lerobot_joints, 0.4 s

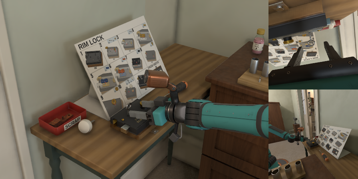R joints 2 -11 131 106 34 -119, 671 97 99, 82 51 -28, -53 85 0, 64. Base. Camera -200 497 725, 79 -35 -50, -40 -92 1
{"j1.pos": 2.1, "j2.pos": -11.4, "j3.pos": 130.8, "j4.pos": 105.8, "j5.pos": 33.9, "j6.pos": -119.3, "grip.pos": 59, "forward.pos": 0.0, "left.pos": 0.0, "turn_left.pos": 0.0}

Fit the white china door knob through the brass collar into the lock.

{"j1.pos": 1.7, "j2.pos": -10.3, "j3.pos": 123.4, "j4.pos": 68.6, "j5.pos": 45.0, "j6.pos": -92.6, "grip.pos": 59, "forward.pos": 0.0, "left.pos": 0.1, "turn_left.pos": 0.0}
